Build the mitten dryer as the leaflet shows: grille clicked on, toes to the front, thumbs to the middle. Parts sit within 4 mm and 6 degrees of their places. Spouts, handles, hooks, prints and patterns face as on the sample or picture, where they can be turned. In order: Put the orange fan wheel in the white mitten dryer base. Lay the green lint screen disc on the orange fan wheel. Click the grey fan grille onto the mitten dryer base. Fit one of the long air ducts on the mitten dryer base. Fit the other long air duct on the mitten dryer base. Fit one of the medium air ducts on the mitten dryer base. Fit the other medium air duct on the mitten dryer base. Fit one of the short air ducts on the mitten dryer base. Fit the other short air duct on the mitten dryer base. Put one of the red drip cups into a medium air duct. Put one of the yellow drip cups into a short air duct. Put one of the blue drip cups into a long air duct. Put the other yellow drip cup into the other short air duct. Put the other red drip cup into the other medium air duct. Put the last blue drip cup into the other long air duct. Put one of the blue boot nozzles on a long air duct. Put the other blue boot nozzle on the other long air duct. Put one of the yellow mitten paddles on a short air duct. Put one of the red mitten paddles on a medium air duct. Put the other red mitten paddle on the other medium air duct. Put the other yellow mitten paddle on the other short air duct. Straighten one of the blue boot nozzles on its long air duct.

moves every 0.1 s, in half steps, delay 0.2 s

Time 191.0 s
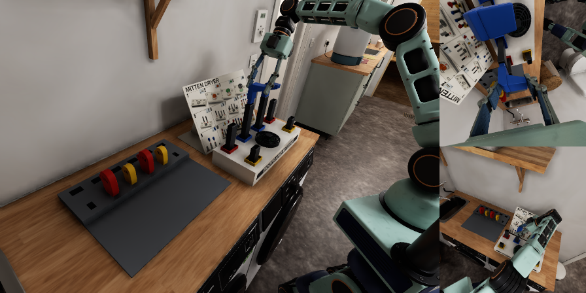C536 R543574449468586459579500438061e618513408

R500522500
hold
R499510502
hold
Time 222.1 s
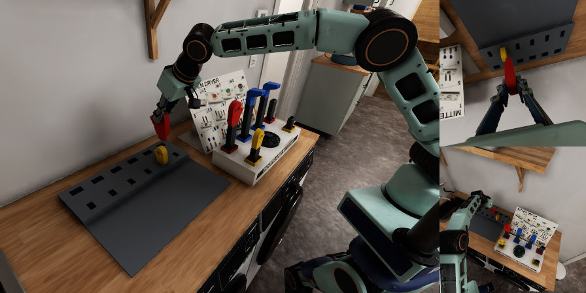C536 R465587410458585532440501420021e580515367

B525465501
B525466501
B523468500
B520471500
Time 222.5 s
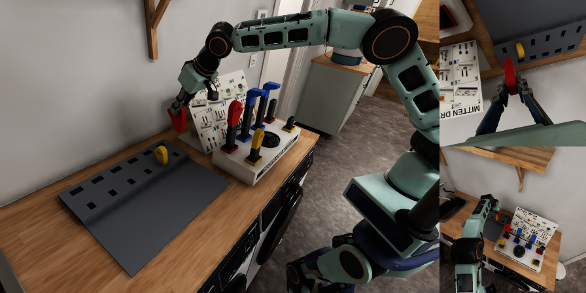C536 R476587424458585532440501420021e591515382

B517476500
B514481500
B510486500
B506492500
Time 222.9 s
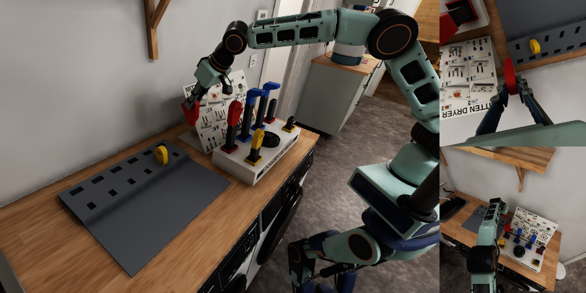C536 R485587436457585532440500420021e599515393

hold
hold
hold
hold
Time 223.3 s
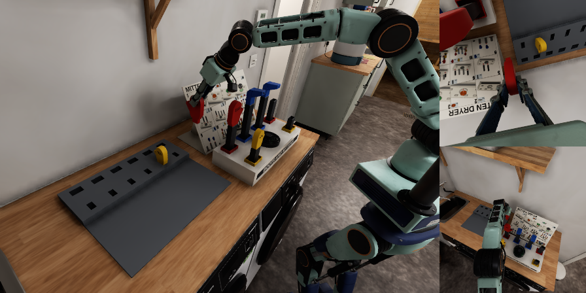C536 R487587439458585532440500420021e601515395

hold
hold
R503486502500498500500
R512470507500494500500
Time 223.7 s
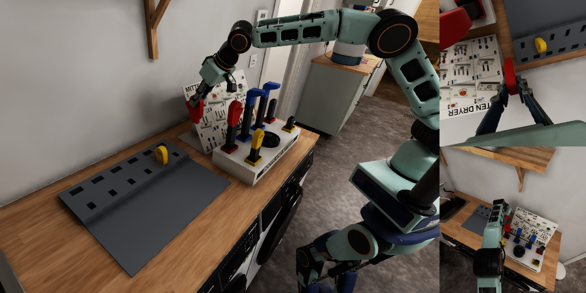C536 R487587439458585532440501420021e601515395

R529456519500486500500
R544450532500478500500
R559452543500470500500
R567458548498466499500
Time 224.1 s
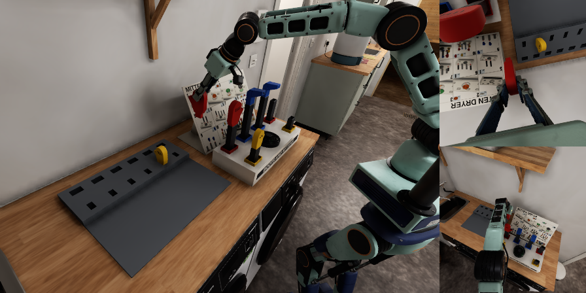C536 R493579443455585528449501414021e608508399

R569462549498464499500
R567464548500464500500
R567466548501464498500
R569466549499466497500
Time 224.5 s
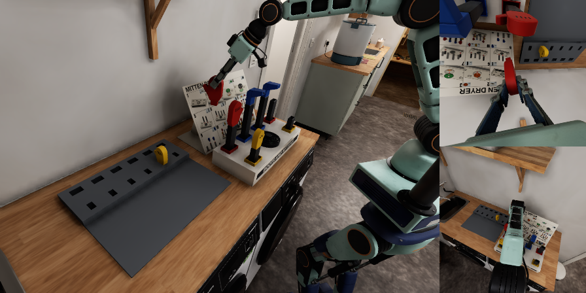C536 R507571453449584515473501404021e624499409

R571466550498464499500
R569466549500464500500
R569464549500464500500
R570464547501464498500
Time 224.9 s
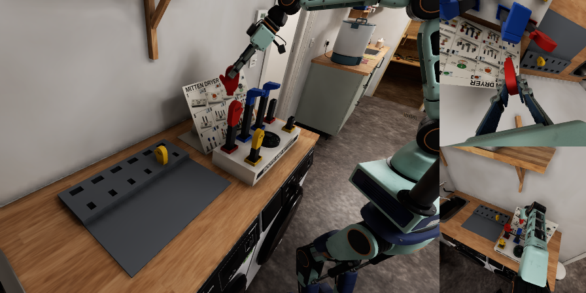C536 R523563463447585501499500400021e635496417

R571466550501464498500
R569468549500464500500
R569468549498464499500
R569470549499464497500
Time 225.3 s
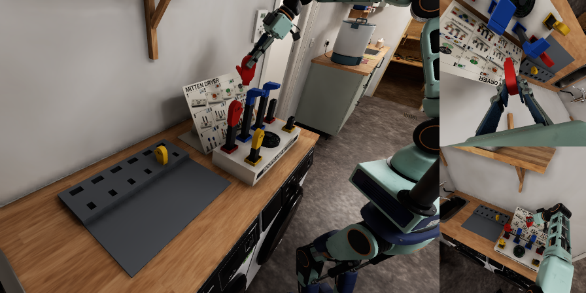C536 R538555473448585487526501403021e641497425

R569472549501464498500
R571478550500464500500
R569490549500466500500
R571502550500464500500
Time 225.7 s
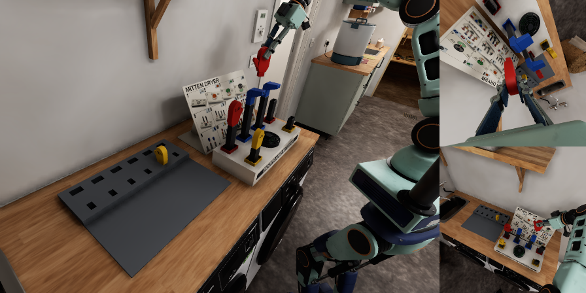C536 R553549483454585474551500414021e642503436

R567522548499464497500
R565544547499466497500
R553572537498474499500
R540588527500480500500
